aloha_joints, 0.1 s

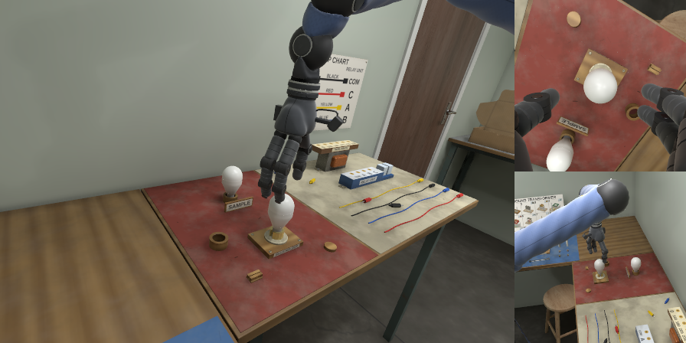R joints 116 19 -112 112 -69 18 86, 672 9 162, 0 0 -100, -9 100 0, 102, tips 0 -63 176, 15 61 178, -15 61 178. Torso joints 642. Base. Camera 432 504 405, 50 -78 -39, -81 -58 12
[2.028, 0.334, -1.958, 1.955, -1.205, 0.311, 1.504, 0.67, 0.000, -0.063, 0.176, 0.015, 0.061, 0.178, -0.015, 0.061, 0.178, 0.642, 0.000, 0.000, 0.000]

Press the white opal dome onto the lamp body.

[2.082, 0.332, -1.936, 1.973, -1.219, 0.370, 1.526, 0.69, 0.000, -0.064, 0.176, 0.015, 0.063, 0.178, -0.015, 0.063, 0.178, 0.641, 0.000, 0.000, 0.000]
